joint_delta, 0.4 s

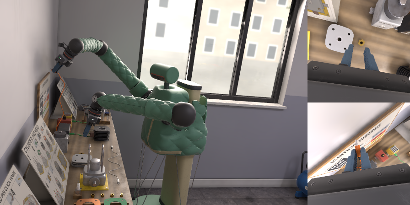R joints 135 20 -108 90 -87 98 -81, 809 -38 438, 49 -40 -77, -63 -78 0, 11. L joints 128 60 -118 125 -87 72 -129, 672 271 141, 31 -7 -95, -21 -98 0, 28. Torso joints 512. Camera 1011 1782 715, -43 -88 -23, -90 41 12

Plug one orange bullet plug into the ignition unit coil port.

R523457533407493499385489 L500500500500500499500500
